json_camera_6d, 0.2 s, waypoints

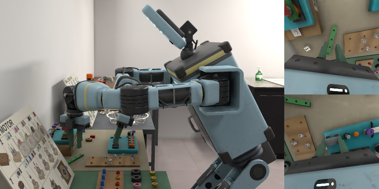R -114 195 1506, -34 93 14, -4 -16 99, 37. L -270 203 1400, -2 99 17, 93 8 -35, 26. Base. Camera 1297, 2 -99 -16
{"right": {"position": [-0.114, 0.195, 1.506], "rotation": [-0.942, -0.325, -0.087, -0.035, -0.162, 0.986], "gripper": 0.037}, "left": {"position": [-0.270, 0.203, 1.400], "rotation": [0.358, -0.147, 0.922, 0.934, 0.077, -0.350], "gripper": 0.026}, "base": [0.000, 0.000, 0.000]}

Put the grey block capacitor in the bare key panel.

{"right": {"position": [-0.115, 0.193, 1.508], "rotation": [-0.965, -0.242, -0.104, -0.054, -0.206, 0.977], "gripper": 0.026}, "left": {"position": [-0.270, 0.203, 1.400], "rotation": [0.358, -0.148, 0.922, 0.934, 0.077, -0.350], "gripper": 0.026}, "base": [0.000, 0.000, 0.000]}
